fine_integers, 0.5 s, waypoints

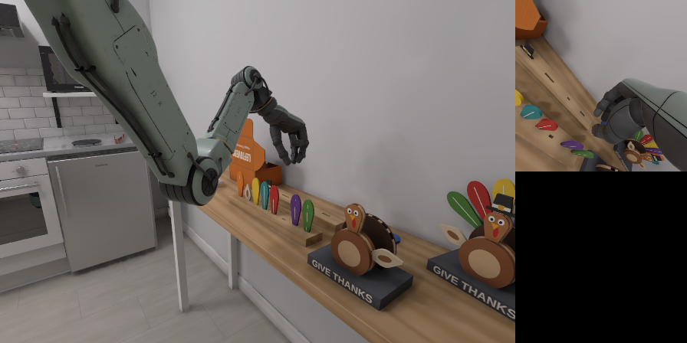R 657 76 222, -6 -33 -94, 98 -18 0, 16, tips 19 39 149, 31 73 150, 8 74 149, -13 49 79. Base. Camera -39 -408 429, 71 64 -28, 67 -74 0
65707,7612,22183,22291,18507,-3809,1550,1943,3884,14874,3068,7327,14974,821,7362,14945,-1334,4857,7927,0,0,0

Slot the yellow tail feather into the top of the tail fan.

66566,23281,16046,20230,16606,-7249,1585,1944,3896,14874,3067,7334,14973,824,7369,14942,-1336,4859,7850,-2,0,-2
